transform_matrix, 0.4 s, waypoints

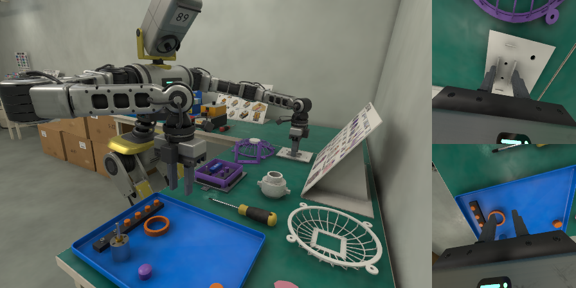R 414 -333 106, 0 1 -100, 100 0 0, 34. L 559 284 28, 0 0 -100, 0 100 0, 34. Base. Camera 710 -695 375, -47 82 -33, 86 50 3
right matrix: 0.002 1.000 0.000 0.414 1.000 -0.002 0.005 -0.333 0.005 0.000 -1.000 0.106; gripper: 0.034
left matrix: -1.000 0.003 0.001 0.559 0.003 1.000 0.002 0.284 -0.001 0.002 -1.000 0.028; gripper: 0.034
base: 0.000 0.000 0.000

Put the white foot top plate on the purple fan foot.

right matrix: 0.002 1.000 0.000 0.414 1.000 -0.002 0.006 -0.333 0.006 0.000 -1.000 0.107
left matrix: -0.992 -0.127 0.003 0.546 -0.127 0.992 0.000 0.254 -0.003 0.000 -1.000 0.101; gripper: 0.024
